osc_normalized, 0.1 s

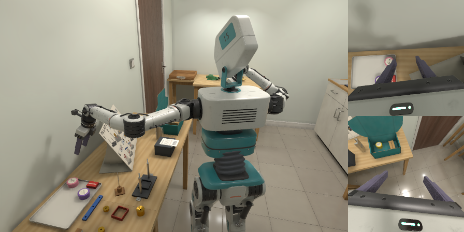R 513 -111 293, 40 40 -82, 71 -71 0, 128. L 103 807 174, 14 40 -91, 96 -27 3, 69. Base. Camera -926 415 810, 90 -11 -42, -12 -99 -1

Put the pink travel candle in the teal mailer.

[0.000, 0.000, 0.000, 0.000, 0.000, 0.000, -1.00, -0.116, 0.063, -0.118, 0.042, 0.004, -0.014, -0.07, 0.000, 0.000, 0.000]
